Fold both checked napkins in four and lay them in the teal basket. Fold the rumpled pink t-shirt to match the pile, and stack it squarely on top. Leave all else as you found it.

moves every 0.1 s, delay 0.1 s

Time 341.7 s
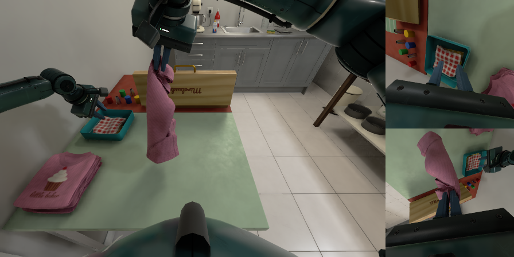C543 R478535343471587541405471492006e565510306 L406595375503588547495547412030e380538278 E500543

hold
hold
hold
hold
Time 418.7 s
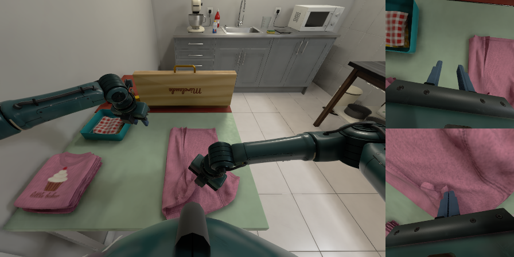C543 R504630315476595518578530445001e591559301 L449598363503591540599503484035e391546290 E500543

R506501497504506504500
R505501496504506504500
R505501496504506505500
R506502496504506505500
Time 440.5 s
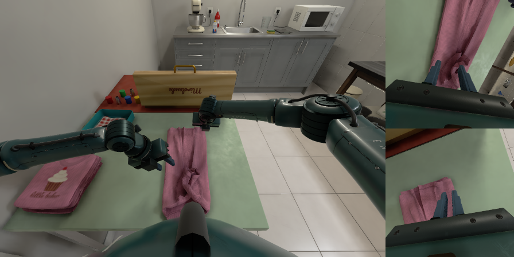C543 R512618380499586551600504495011e571547309 L478612322536591521591460514040e387559283 E500543

R518484484497506504503
R520483483497506505500
R522483481497506505500
R525483479497506504500
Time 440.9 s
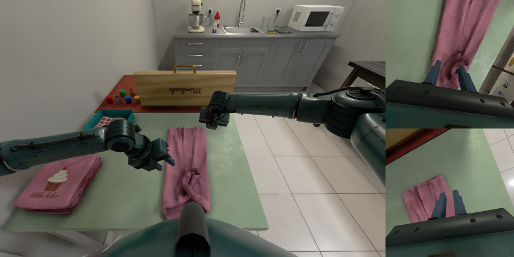C543 R519611374497588547599510486017e582542307 L478612322536591521591460514040e387559283 E500543

R524484480497505504500
R515490487498503503500
R505497495499501501503
hold
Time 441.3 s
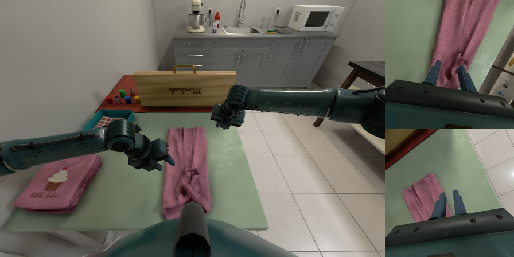C543 R529605366495589544597516479017e594539302 L478612322536591521591460514040e387559283 E500543

R500500501
hold
hold
hold
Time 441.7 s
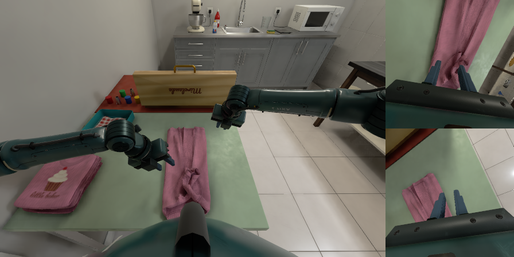C543 R529605366495590544597515479020e594539302 L478612322536591521591461514040e387559283 E500543

L507504500500501496500
L514508500500501493497
L516511500499502491500
L516510500499502491500
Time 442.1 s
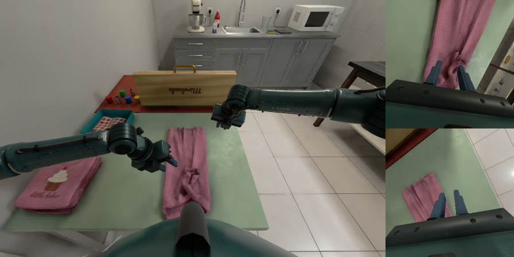C543 R529605366495590544597515479020e594539302 L482614322542588521588455513037e388561283 E500543

L515510500499502491500
L514509500500502492500e502506499
L512510499500503492500
L511510500499503492500
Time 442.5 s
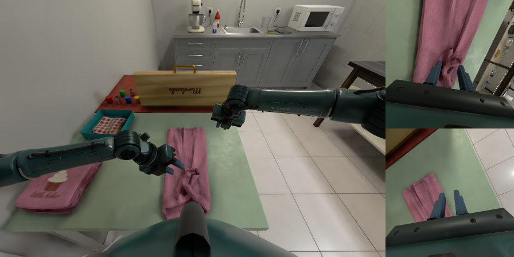C543 R529605366495590544597515479020e594539302 L488618322554582518582444510037e389565282 E500543

L511510500
L511509500500500498500
L510509500
L508509500
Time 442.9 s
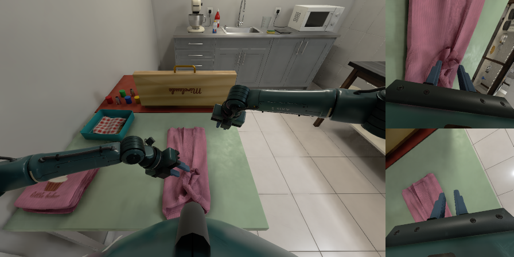C543 R529605366495590544597515479020e594539302 L493622322559579517579439509037e391568282 E500543

L508509500
L507509500
L504506500
hold
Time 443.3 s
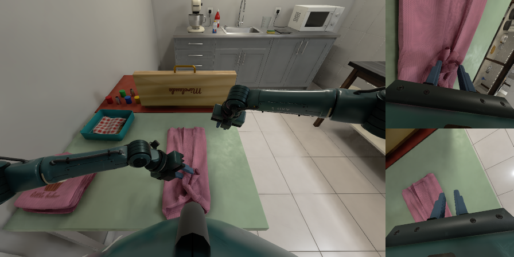C543 R529605366495590544597515479020e594539302 L496626322559579517579439509037e394571283 E500543

hold
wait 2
L501501500500500500495
L502502500
L502501500500500500495
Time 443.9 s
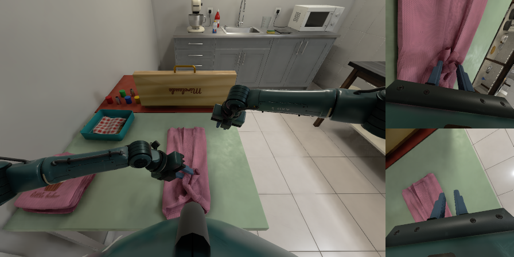C543 R529605366495590544597515479020e594539302 L496626322559579517579439509032e395571284 E500543

hold
L500500500500500500495
hold
L500500500500500500495
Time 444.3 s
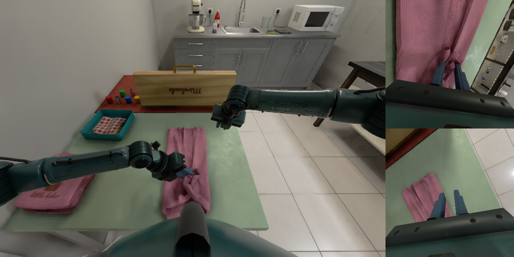C543 R529605366495590544597515479020e594539302 L496627322559579517579439509023e395572284 E500543

hold
L500500500500500500495
hold
L500500500500500500496
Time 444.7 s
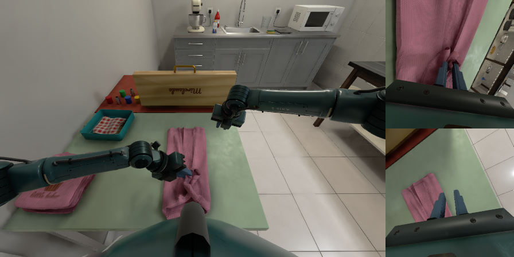C543 R529605366495590544597515479020e594539302 L496627322559579517579439510013e395572284 E500543

hold
L500500500500500500497
hold
L497500500500500500497
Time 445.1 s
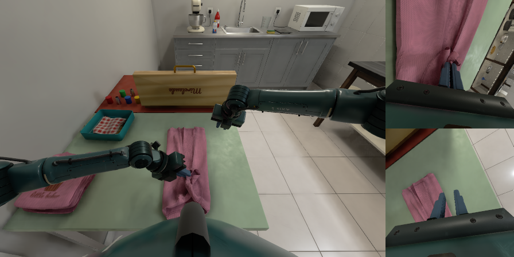C543 R529605366495590544597515479020e594539302 L496627322559579517579439510003e395572284 E500543

L494499500
L492499499
L492499499500500500505
L492499498
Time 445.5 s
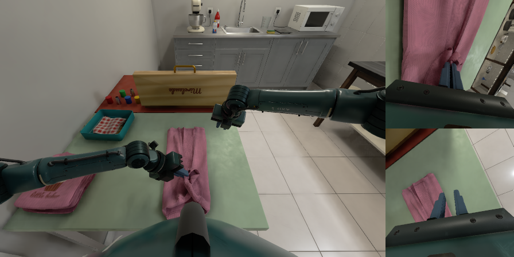C543 R529605366495590544597515479020e594539302 L494626321559579517579439509003e393571283 E500543

L492499498
L492500499
L493500499
L494501498500498499500
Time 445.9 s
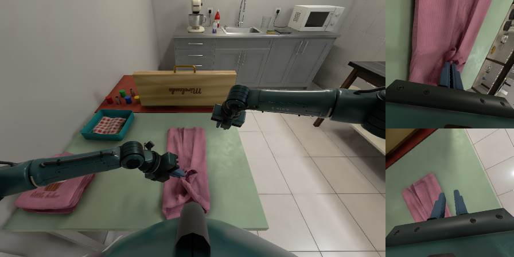C543 R529605366495590544597515479020e594539302 L491626321559579517579439509003e391570281 E500543

L494501498501496497500
L493501497502494495500
L493501497502493495500
L494502497501493495500
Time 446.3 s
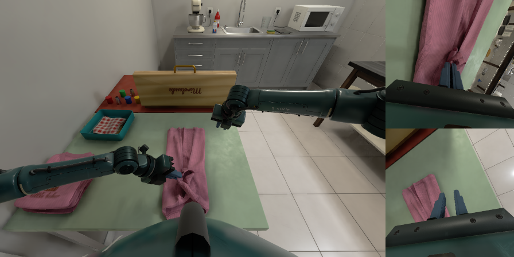C543 R529605366495590544597515479020e594539302 L488626320562576522575435513003e387570277 E500543

L494503497501494496500
L495504497501494496500
L495504496502493496500
L495504496502493495500
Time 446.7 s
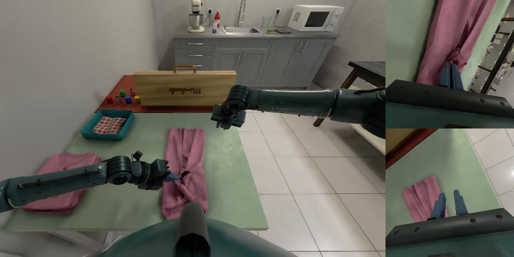C543 R529605366495590544597515479020e594539302 L486628319564571529569430519003e384572271 E500543

L495504496502494495500
L496503497501496497500
hold
hold
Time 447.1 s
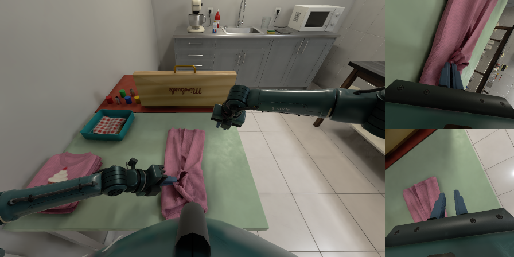C543 R529605366495590544597515479020e594539302 L484629317565567535564426522003e382574265 E500543

hold
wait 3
L503500500
L507500501
L508500501
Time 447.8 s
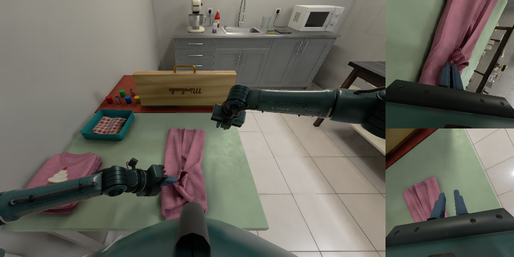C543 R529605366495590544597515479020e594539302 L485629317565567535564426522003e383575265 E500543

L507500500e504503505
L506500500e503502504
L505500500e503502503
R500500500 L504500501
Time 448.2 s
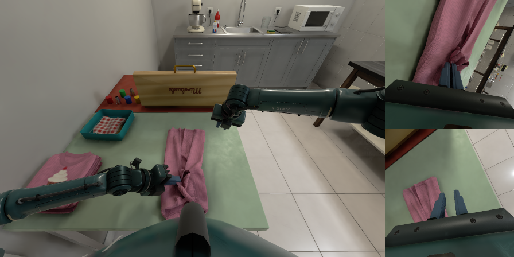C543 R529605366495590544597515479020e594539302 L488629317565567535564426522003e384576267 E500543

L502500500500499500510
L501499500500499499505
L500499500500500499509
hold
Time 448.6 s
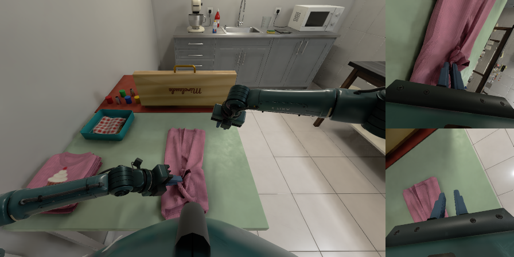C543 R529605366495590544597515479020e594539302 L489629317565567536563426523007e385577267 E500543

L499499500500500500506
hold
L498498500
L497498499
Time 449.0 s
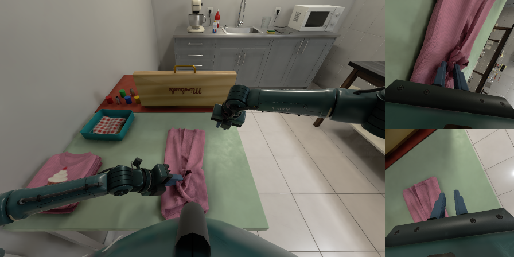C543 R529605366495590544597515479020e594539302 L488628317565567536563426523018e385577267 E500543

L496496498
L495495497
L494494496500500500503
L492493496
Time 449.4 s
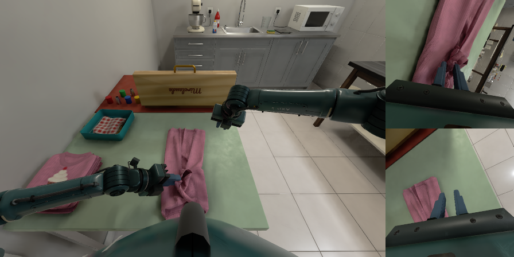C543 R529605366495590544597515479020e594539302 L486627316565567536563426523018e383575266 E500543

L491492496500500500504
L491491496
L491491497500501501500
L490490499501504506500
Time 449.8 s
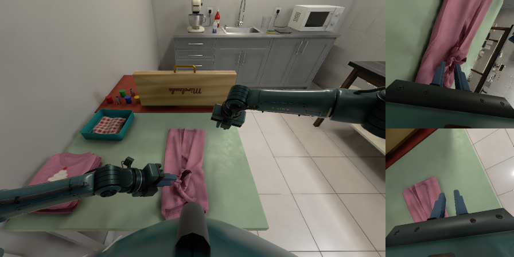C543 R529605366495590544597515479020e594539302 L482623315565567536563426523022e380572263 E500543

L489490500503507510500
L488489501504509512500
L487489501503510513500
L487487501503510513500
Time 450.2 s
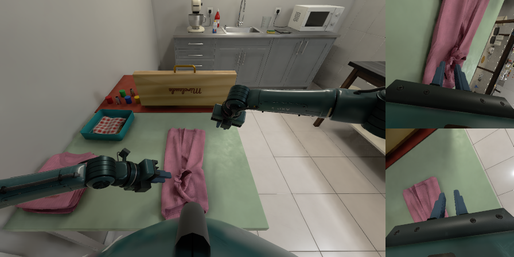C543 R529605366495590544597515479020e594539302 L477619315559574532575435512022e378566265 E500543

L486485501503510513500
L485485502503509513500
L484484503504509513500
L484483504504509513500
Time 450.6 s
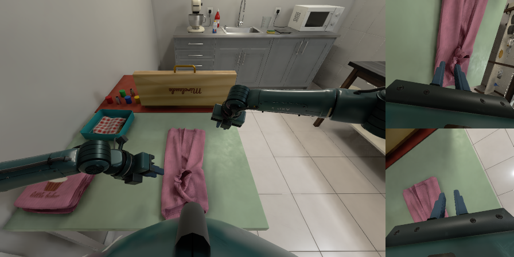C543 R529605366495590544597515479020e594539302 L471613315548583528587451498022e377559268 E500543

L483482504503509513497e498483506
L482481505503510513497
L482482505503509512500
L489489503502505507500
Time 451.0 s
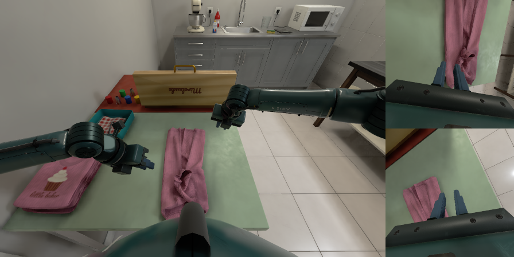C543 R529605366495590544597515479020e594539302 L464604317535590527593468483019e376553270 E500543

L496496501501502503500
hold
hold
hold
hold
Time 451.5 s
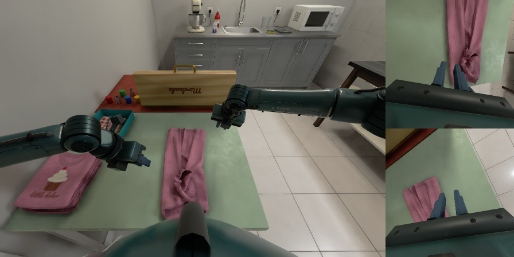C543 R529605366495590544597515479020e594539302 L462603318532591527594473480019e376551270 E500543

R490505484498496502497 L506508508499501498500
R480511468497491505500 L512515516498502497496
R476514461497488507496 L514519519498503497500
R477513463497488507495e508506495 L513518518498503497497
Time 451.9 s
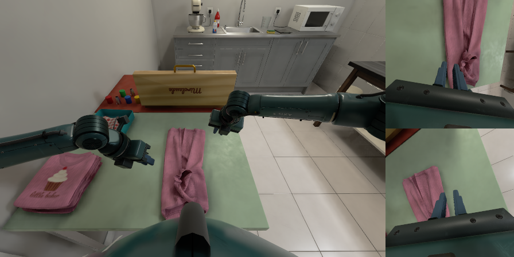C543 R523608357488591541597519487015e595540301 L465607322535590525593470478015e378553273 E500543

R478512466496489507500 L512517516498502496500
R479512468496489507497 L512516515498502496500
R481513472497488507500 L511516514498503497500
R483513475497488507500 L510515513498503497496
